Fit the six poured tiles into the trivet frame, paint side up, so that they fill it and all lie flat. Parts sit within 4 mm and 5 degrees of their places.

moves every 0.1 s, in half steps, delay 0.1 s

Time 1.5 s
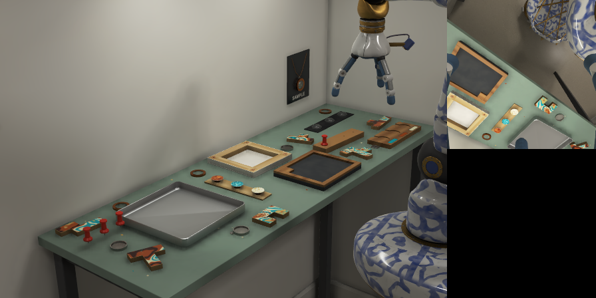C521 R585624662500600500445500416142t500418647i571541647m429541647e620559589

hold
B502503500
B509511500
B517522500
B525532500
B531540500
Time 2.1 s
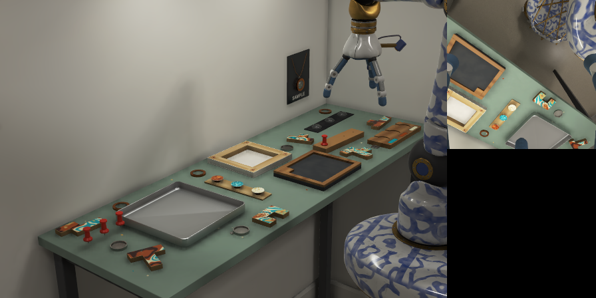C521 R577624659499600500445500416142t500418647i571541647m429541647e614559587

B535545500
B536547500
B536546500
B534543500
B529537500
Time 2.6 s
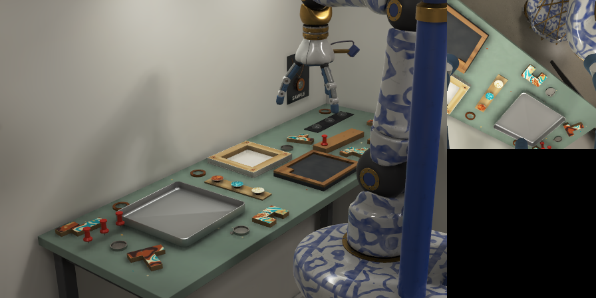C521 R547624649500600500445500416142t500418647i571541647m429541647e585559576

B523530500
B515520500
B507509500
hold
hold
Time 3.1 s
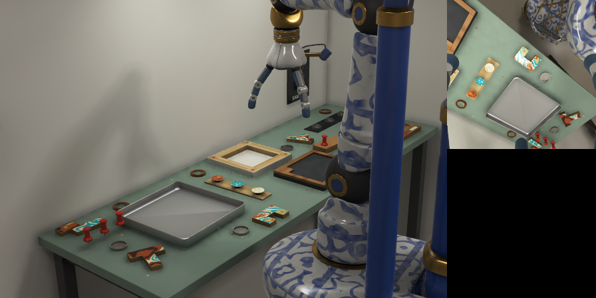C521 R533624644500600500445500416142t500418647i571541647m429541647e568559570

hold
hold
hold
hold
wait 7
R490504499500502500500t500504500i496498500m504498500
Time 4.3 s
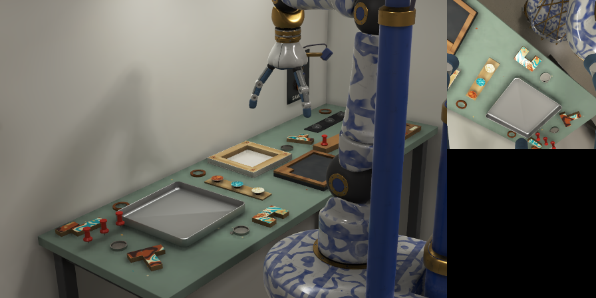C521 R533624644499600500445500416142t500418647i571541647m429541647e569559571

R478510497500506500500t500510500i492495500m508495500
R460520494500512500500t500512500i490494500m510494500
R442530493498516500500t500510500i491495500m509495500
R426538492498520500500t500507500i491495500m509495500
R416542489498522500500t500506500i491495500m509495500
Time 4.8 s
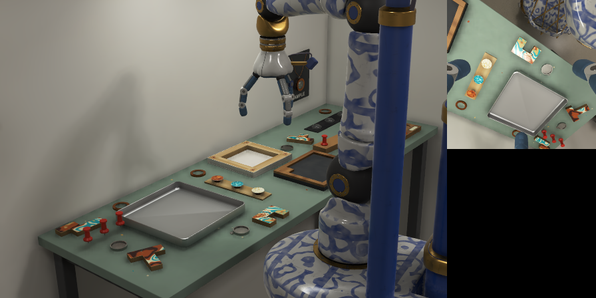C521 R522630643500600499437500422121t500431647i559534647m441534647e565559573

R411544487500524502500t500505500i491495500m509495500
R410544489500526502500t500506500i491495500m509495500
R410544489498524502500t500507500i491495500m509495500
R410544489498524502500t500508500i491494500m509495500
R410544489500524502500t500508500i490494499m510494499
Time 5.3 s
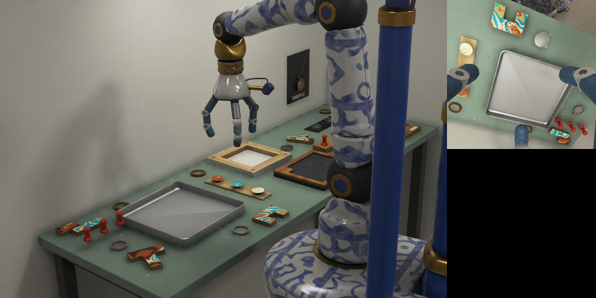C521 R498642640500600498421499439094t500441647i546527647m454527647e553559583

R410544489500524502500t500508499i490494495m510494495
R410544489500526504500t500508500i490494491m510494491
R410544489500526504500t500508500i489494487m510494487
R410544489498524504500t500511495i496498494m504498494
R410544489498524502500t500512490i496498494m504498494
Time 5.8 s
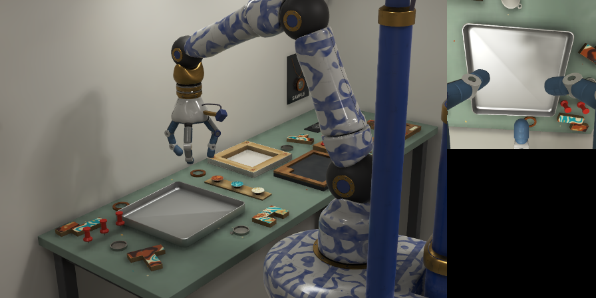C521 R473654637499600497408497460061t500454647i530517636m470517636e536564591

R410544489500524502500t500512488
R408544489500524504500t500509494i497498498m504498498
R408544489500526504500t500508500i490494495m510494495
R410544491500526502500t500498501i500500499m500500499
R410544491500524504500t500499496i502501500m498501500
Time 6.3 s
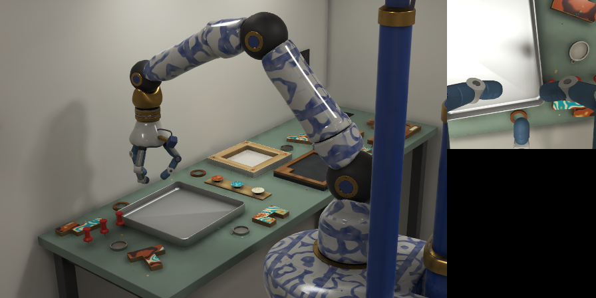C521 R448667634497600496402496483040t500470637i523513631m477513631e517574597

R410544491500524504500i505503502m495503502
R412544491500524504500
R412544489500524504500
R412540489500524504500
R418536491500524502500
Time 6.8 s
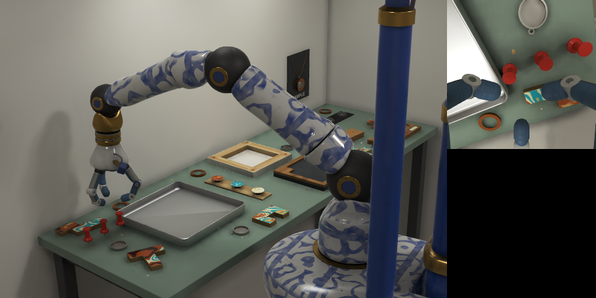C521 R425678631495600496400495504047t500468632i527516633m473516633e498592599

R432530494502520502500
R446526497502514504500
R464518498500508504500
R480512499500504502500
hold
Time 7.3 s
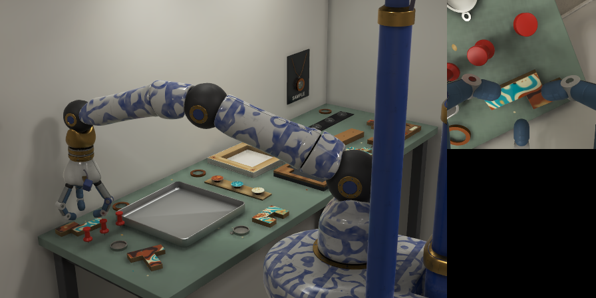C521 R408687629493600497402494520048t500468632i527516633m473516633e486611600

hold
hold
hold
R496516500500502500500
R494530500
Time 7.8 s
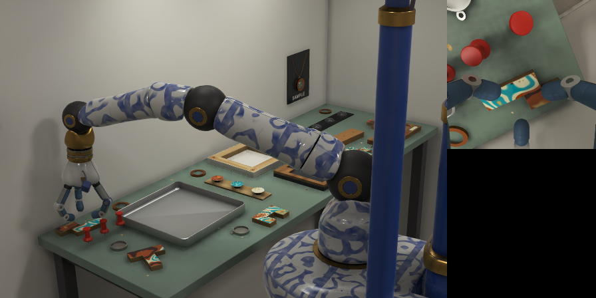C521 R407687629493600497402494521048t500468632i527516633m473516633e486612600

R494534502
R498530500
R500522500
R500514500
hold
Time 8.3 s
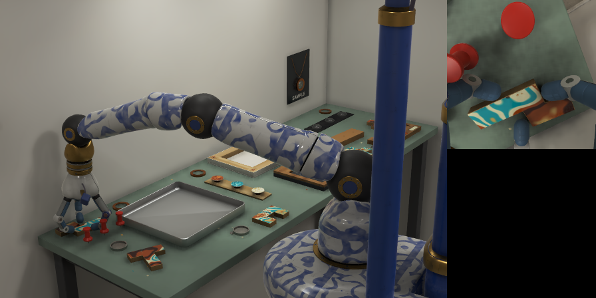C521 R406695629493600497403494522048t500468632i527516633m473516633e484617601

hold
Rt500502500i497499500m502498500
Rt500508500i493496500m507496500
Rt500511500i490494500m510494500
Rt500506500i494496500m509495500
Rt500504500i501501499m505498499
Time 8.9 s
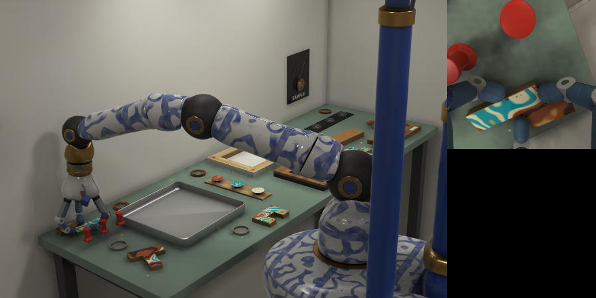C521 R406696629493600497403494522036t500475632i523513633m477513633e484617601

R502502500t500498500i498499499m503500499
Rt500501499i495498498m505498497
Ri494497498
Rm505498497
hold
R500500500
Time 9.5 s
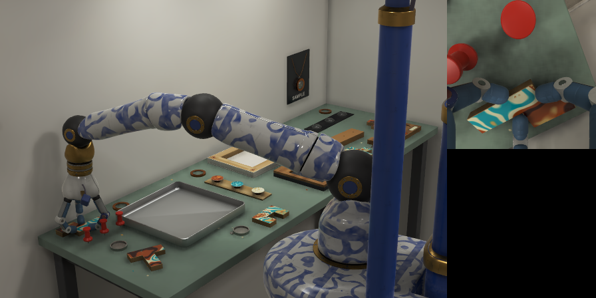C521 R406696629493600497403494522032t500476632i522512633m479511634e484617601

R500494500
R500486500i495498498m505499497
R500476500t500501499
R500474500i496499499m504499498
R500482500
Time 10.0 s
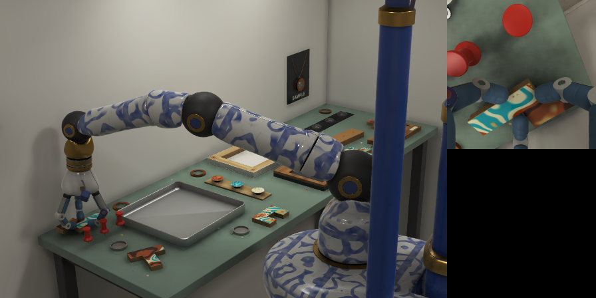C521 R406692629493600497403494522032t500476632i521512633m479511633e485616601

hold
hold
hold
R512480505500504500500
R525460513500508500500
R545452523500514500500
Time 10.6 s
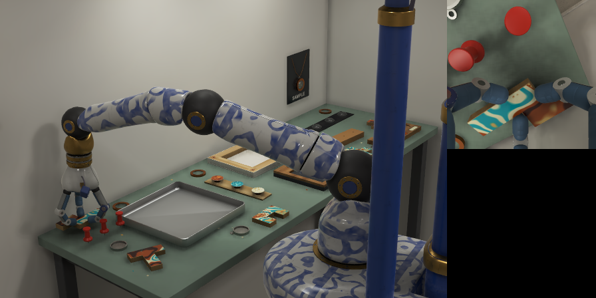C521 R407689630493600497403494523032t500476632i521512633m479511633e486613600

R564454532500522500500
R584468543500528500500
R595484549498532500500i496498497
R597494549498532500500i495498497
R599498550500532498500m505498498
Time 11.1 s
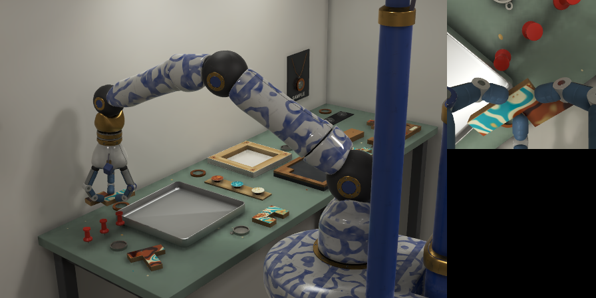C521 R426680639491600498410493544032t500476632i521512633m479511633e498592601

R599498550500532498500e542458500
R599500550498534498500
R599500552498534498500
R597498551498532500500
R599498552500532500500
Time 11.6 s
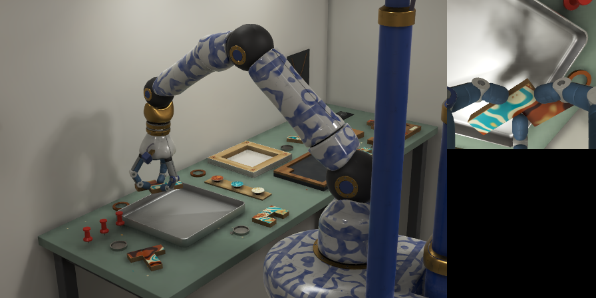C521 R454680653491600500429493570032t500476632i521511633m479511633e511580602

R599500550500534498500
R597500549500534498500m504499498
R597498549500532500500m505499498
R597498549498532500500i496499498m504499498
R597500549498532498500
